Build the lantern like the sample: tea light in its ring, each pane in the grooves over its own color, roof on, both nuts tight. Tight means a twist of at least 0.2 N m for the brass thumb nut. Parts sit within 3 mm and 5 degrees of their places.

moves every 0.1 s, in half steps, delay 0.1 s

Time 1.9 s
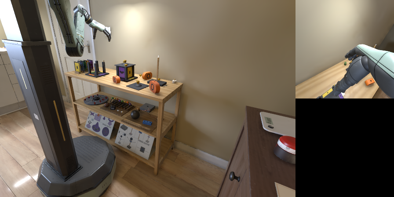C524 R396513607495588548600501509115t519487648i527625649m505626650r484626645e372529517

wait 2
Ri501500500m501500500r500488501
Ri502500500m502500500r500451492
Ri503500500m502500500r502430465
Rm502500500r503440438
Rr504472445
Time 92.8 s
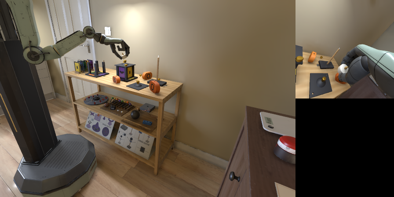C524 R457539526545589513585453526029t520530649i531579650m508579650r486552567e334534472

B512501568
B512501569
B512501570
B512501569
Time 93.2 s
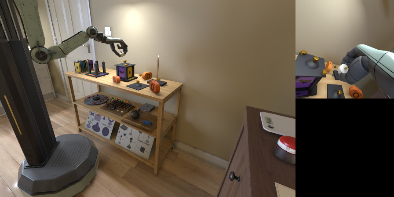C524 R448539554541589522577453543029t520530649i531579650m508579650r486552567e340534475

B512501568
B512501568
B512501567
B511501565
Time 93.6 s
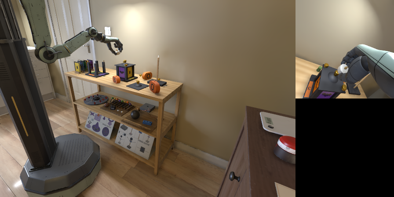C524 R434539580535589530566453559029t520530649i531579650m508579650r486552567e345534480

B511501563
B510501561
B510501558
B509501555
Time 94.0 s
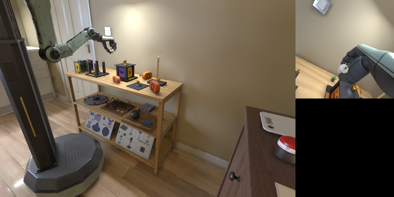C524 R416539600529589537554454570029t520530649i531579650m508579650r486552567e348534485

B509501552
B508501548
R502500499 B508501543
B507501539
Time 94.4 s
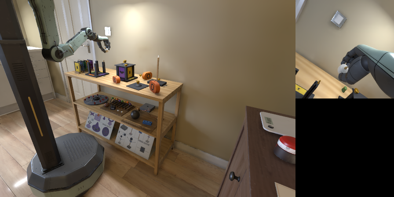C524 R400539614523589541542453578029t520530649i531579650m508579650r486552567e350534490

B506501535
B505501531
B504500525
B503500520
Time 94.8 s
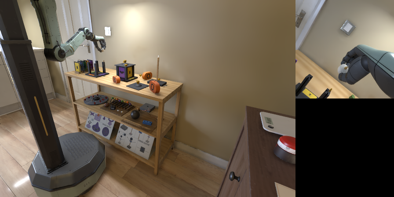C524 R388539622518589543534453582029t520530649i531579650m508579650r486552567e351534493

B502500516
R502498499 B502500511
B501500505
R502500499
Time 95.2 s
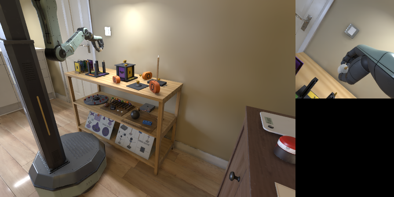C524 R383538624517588544530453583029t520530649i531579650m508579650r486552567e351534494

hold
hold
hold
hold
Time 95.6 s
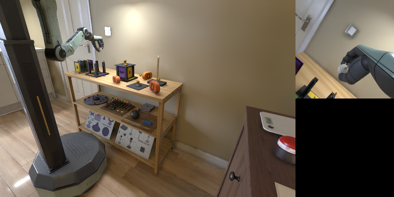C524 R383539624517588544530453583029t520530649i531579650m508579650r486552567e351534494

R495508496494500501500
R490518492487498505500
R486530488479498508500
R483538482471498510500
R479542480468496512500
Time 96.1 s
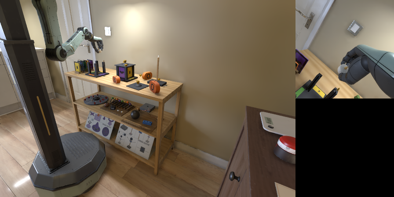C524 R381543622513593535531462587029t520530649i531579650m508579650r486552567e352534496

R479544480468496512500
R479544480469498511500
R480538482471498510500
R485530486476498507500
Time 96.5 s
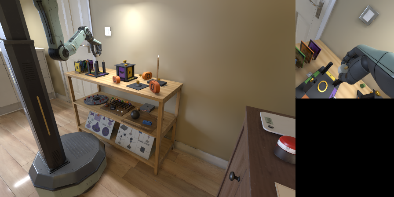C524 R376553616504599513531486594029t520530649i531579650m508579650r486552567e353534502

R490520492484498505500
R495510496490498503500
hold
hold
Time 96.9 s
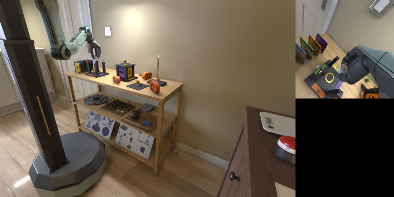C524 R373558614500600500530500595029t520530649i531579650m508579650r486552567e354534506

R500524500
R500552500
R499578498
R499594498503500501500
